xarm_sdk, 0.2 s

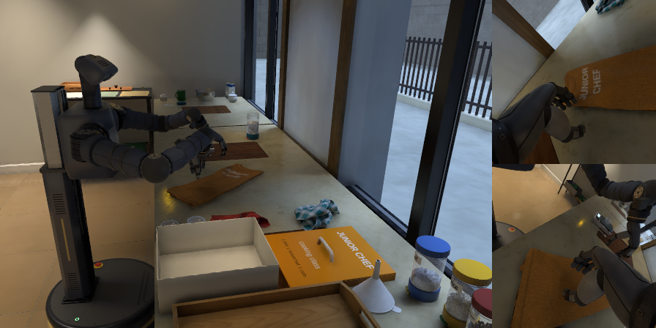R 451 -69 97, -2 0 -100, -24 97 1, 47, tips 14 16 124, 21 78 126, 4 78 125, -13 78 122, -28 80 109. L 546 183 88, 0 0 -100, -97 23 0, 48, tips 15 -16 124, 21 -78 125, 3 -79 125, -13 -78 122, -28 -81 109. Base. Camera 466 -1576 707, 12 93 -35, 99 -13 1
right.set_servo_cartesian([451.5, -68.7, 96.7, 179.5, -0.8, -165.9])
right.set_gripper_position(417)
right.move_thumb(14.5, 16.0, 124.2)
right.move_index(21.1, 78.0, 125.5)
right.move_middle(3.8, 78.2, 125.0)
right.move_ring(-12.6, 78.5, 121.9)
right.move_little(-27.9, 80.5, 109.4)
left.set_servo_cartesian([545.8, 183.3, 88.0, 179.9, 0.1, -103.4])
left.set_gripper_position(423)
left.move_thumb(14.7, -15.7, 124.0)
left.move_index(21.1, -78.2, 125.3)
left.move_middle(3.5, -78.8, 125.3)
left.move_ring(-12.8, -78.4, 121.6)
left.move_little(-27.5, -81.1, 109.4)
base.move(0.0, 0.0, 0.0)

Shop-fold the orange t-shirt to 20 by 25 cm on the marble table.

right.set_servo_cartesian([484.9, -67.3, 95.8, 179.7, 0.0, -172.6])
right.set_gripper_position(467)
right.move_thumb(15.5, 12.6, 124.2)
right.move_index(21.0, 81.0, 125.5)
right.move_middle(3.8, 81.2, 125.0)
right.move_ring(-12.6, 81.6, 121.9)
right.move_little(-27.9, 83.8, 109.4)
left.set_servo_cartesian([534.7, 158.5, 87.1, 180.4, 0.0, -97.2])
left.set_gripper_position(472)
left.move_thumb(14.7, -12.5, 124.0)
left.move_index(21.1, -81.2, 125.3)
left.move_middle(3.5, -80.2, 125.2)
left.move_ring(-12.8, -81.7, 121.9)
left.move_little(-27.5, -83.4, 109.4)
